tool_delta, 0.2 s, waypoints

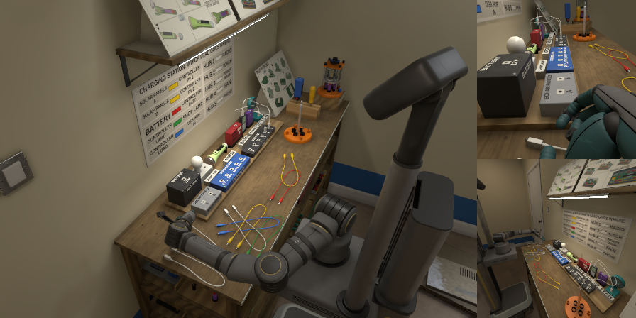R -216 915 859, -51 67 54, 72 0 69, 14, tips 14 21 90, 14 58 92, 5 37 62. Base. Camera 1002, 0 60 80, 100 0 0

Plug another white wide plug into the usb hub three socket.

R478500521500500500499t500500500i500500501m500500500 B500500500
